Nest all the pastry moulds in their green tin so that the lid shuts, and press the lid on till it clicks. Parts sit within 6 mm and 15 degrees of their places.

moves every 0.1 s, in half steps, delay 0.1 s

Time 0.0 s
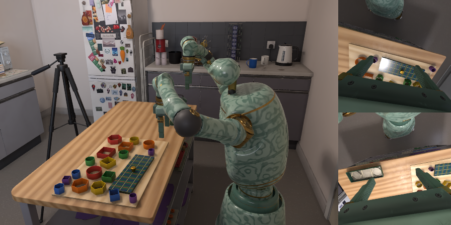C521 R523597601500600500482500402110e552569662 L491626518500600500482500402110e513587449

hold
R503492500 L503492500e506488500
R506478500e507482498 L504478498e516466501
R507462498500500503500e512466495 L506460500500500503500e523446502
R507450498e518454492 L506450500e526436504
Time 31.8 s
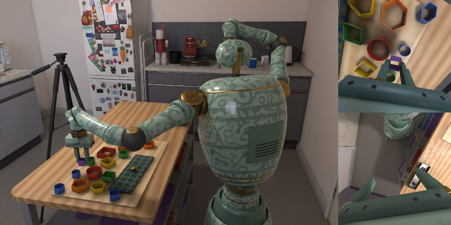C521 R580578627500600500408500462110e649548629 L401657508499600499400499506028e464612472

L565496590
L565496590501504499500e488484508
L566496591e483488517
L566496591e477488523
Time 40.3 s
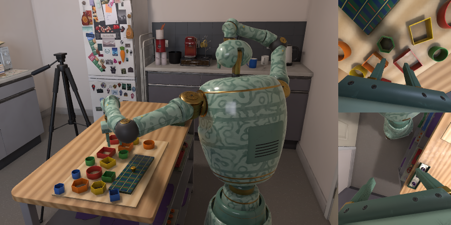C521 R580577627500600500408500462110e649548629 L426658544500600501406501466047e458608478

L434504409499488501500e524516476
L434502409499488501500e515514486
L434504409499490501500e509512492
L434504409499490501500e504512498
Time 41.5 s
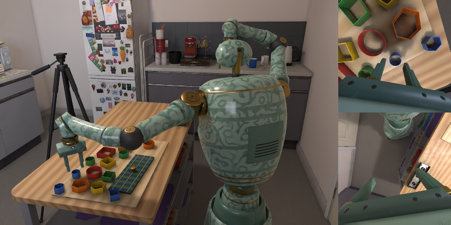C521 R580577627500600500408500462110e649548629 L393660499501600501415501447047e462613475

hold
L499512499
L497524500499500501500
L499530501
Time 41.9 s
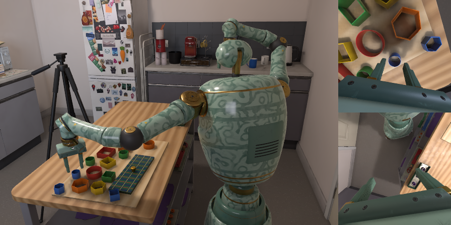C521 R580577627500600500408500462110e649548629 L392662498500600500415500447047e462613475

L500532500
L501520499
L500506500500498500485
L500500500
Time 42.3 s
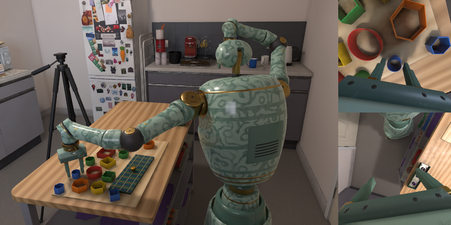C521 R580577627500600500408500462110e649548629 L392668498500600500416500446042e462614475

L500502500500500500500
hold
L501500499500500500494
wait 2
L501466499e496496502
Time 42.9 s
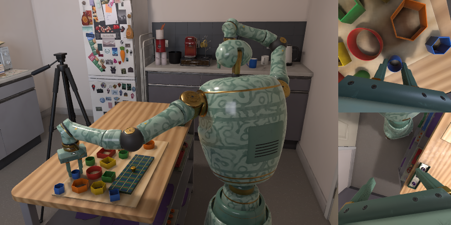C521 R580577627500600500408500462110e649548629 L392668498500600500416499446036e462614475

L503436503e499488499
L518446522
L536472543
L553486566
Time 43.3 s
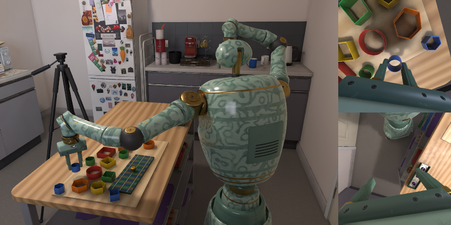C521 R580577627500600500408500462110e649548629 L394659500499600500416499446036e462612474

L565490580e511496488
L571492585e504492493
L572492588e497488500
L572494591e489486506
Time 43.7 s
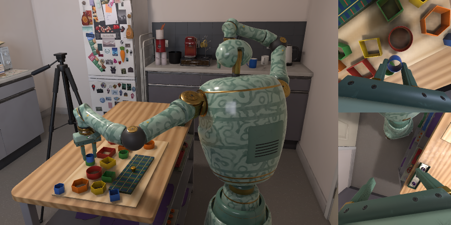C521 R580577627500600500408500462110e649548629 L407657516499600499416498446036e464611471

L570494590e485484514
L572496588e478486518
L573496589e473484527
L573496589e468482536
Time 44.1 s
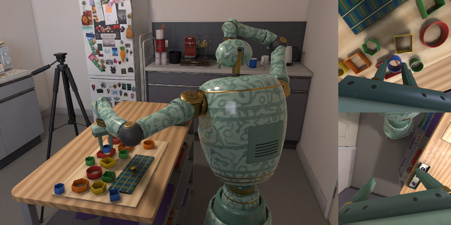C521 R580577627500600500408500462110e649547629 L422656536499600499416499446036e461607474

L572496588e463482545
L572496588
L572498588
L572498588
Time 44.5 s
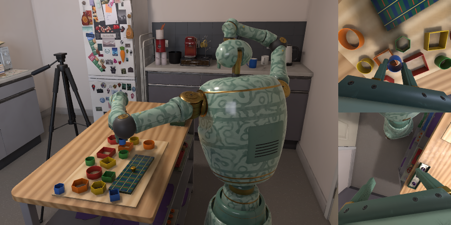C521 R580577627500600500408500462110e649548629 L437656555499600499416499446036e453603484

L572498588
L573498589
L573498589
L572498588
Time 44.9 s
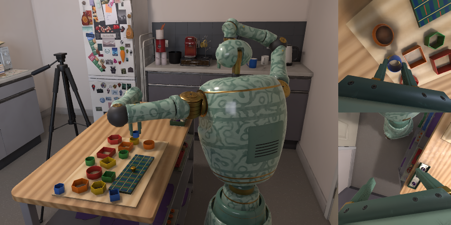C521 R580577627500600500408500462110e649548629 L453656574499600499416499446036e445598502

L570498590e485474610
L572500588e495472616
L572500588
L572500588
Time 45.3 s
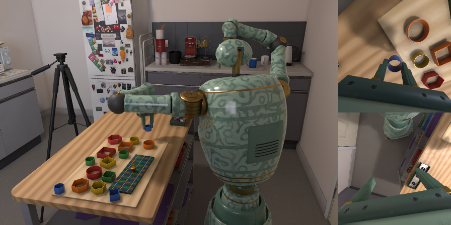C521 R580577627500600500408500462110e649547629 L468656593499600499416499446036e441593526

L570500590
L570500590
L572500588
L572502588
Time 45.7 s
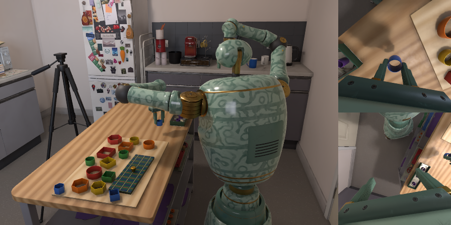C521 R580577627500600500408500462110e649548629 L485656615500600499416499446036e448590557

L572502588
L572502588
L570504587
L564504581
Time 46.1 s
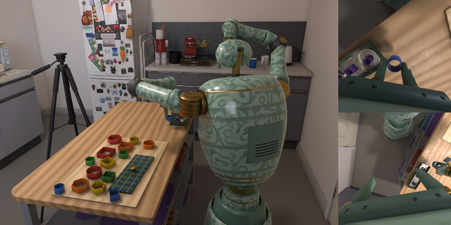C521 R580577627500600500408500462110e649548629 L499657631500600499416499446036e458590572

L556504569
L540504549
L523502528
L511500512
